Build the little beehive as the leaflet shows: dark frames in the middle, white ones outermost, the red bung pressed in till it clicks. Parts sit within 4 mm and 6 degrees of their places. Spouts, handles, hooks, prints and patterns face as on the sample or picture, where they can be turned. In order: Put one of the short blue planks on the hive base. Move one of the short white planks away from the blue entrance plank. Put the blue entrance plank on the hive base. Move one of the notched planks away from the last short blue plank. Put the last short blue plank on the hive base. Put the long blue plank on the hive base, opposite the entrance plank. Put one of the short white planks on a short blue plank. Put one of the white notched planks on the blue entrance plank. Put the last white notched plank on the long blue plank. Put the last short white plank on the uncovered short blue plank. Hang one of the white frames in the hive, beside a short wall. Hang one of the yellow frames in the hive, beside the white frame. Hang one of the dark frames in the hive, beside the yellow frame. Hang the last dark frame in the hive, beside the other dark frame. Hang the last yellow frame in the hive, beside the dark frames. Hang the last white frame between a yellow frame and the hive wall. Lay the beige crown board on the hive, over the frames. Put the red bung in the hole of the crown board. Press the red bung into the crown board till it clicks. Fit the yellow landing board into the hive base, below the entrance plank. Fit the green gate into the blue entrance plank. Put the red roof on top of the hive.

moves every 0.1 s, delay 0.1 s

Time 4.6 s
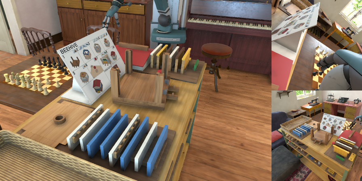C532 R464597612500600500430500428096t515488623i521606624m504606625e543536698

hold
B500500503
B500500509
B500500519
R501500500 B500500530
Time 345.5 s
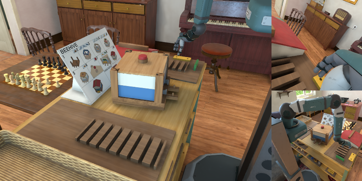C532 R576629579471595508495490599058t515510624i521583626m504583625e602496531

R529520537499514506500
R526517532500512506500
R520513524500510504500
R514509517500507503500
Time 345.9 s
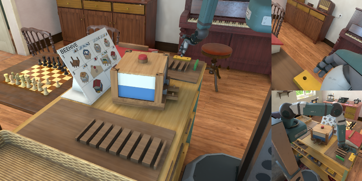C532 R586637593465593512513492599058t515510624i521583626m504583625e610507534

R509505510500504502500
hold
hold
hold
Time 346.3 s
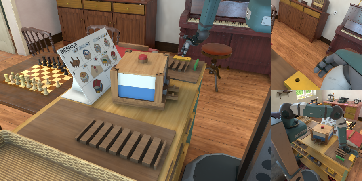C532 R588638595464592513517492598058t515510624i521583626m504583625e612509534

hold
R500507501
R500514501
R500516500
R500514500500499499500
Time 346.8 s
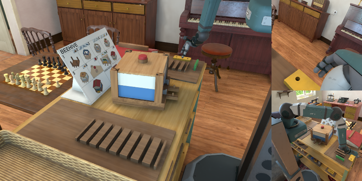C532 R588641596464592514517492598058t515510624i521583626m504583625e612512534

R499510500500497497500
R499506500499495495500
R499503500499491491500
R498501501498488488500
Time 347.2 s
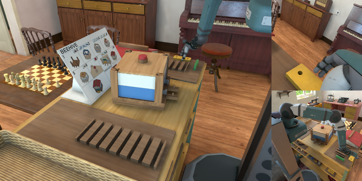C532 R588646596469594511511493599058t515510624i521583626m504583625e612516534

R498500501498486487500
R498500501498486487500
R497500500499486488500
R497500500500485488500
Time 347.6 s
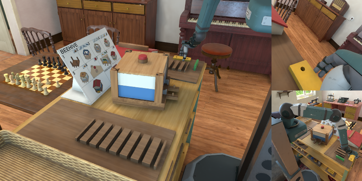C532 R588646596486599503490495599058t515510624i521584626m504583625e611514534

R497500500501485488500
R497500500502485489500
R498500499503485489500
R498500498504485490500i500499499
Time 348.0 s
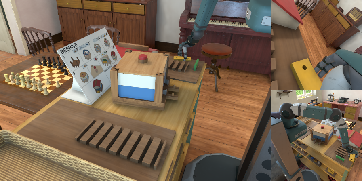C532 R587646596502600504468497595058t515510624i521584626m504583625e609514533

R498500498505485490500
R498500498506485490500
R498500498507485490500
R498500498508486491500
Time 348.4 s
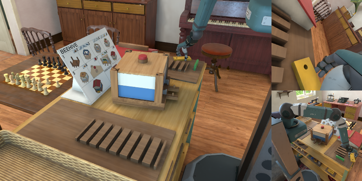C532 R587646596514598512449497586058t515510624i521583625m504583625e608514533

R499501498509486491500
R499501497509487491500i500500501
R499501497510487491500
R499501498509489492500
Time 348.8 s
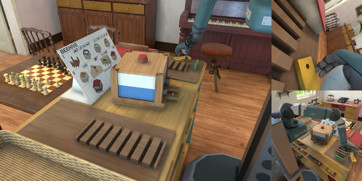C532 R587646595523593528432495573058t515510624i521584625m504583625e607515532

R500500499503496497500
R500500500497504503500
R501500502492510507500
R501499502490512509500
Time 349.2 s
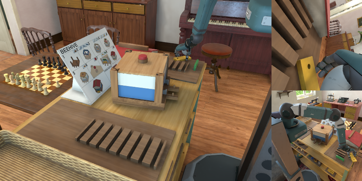C532 R587646595525591533429495570058t514510624i521583626m504583625e607515532

R501499502490513509500
R501499503491514509500
R501500502492515510500
R501500502493514510500
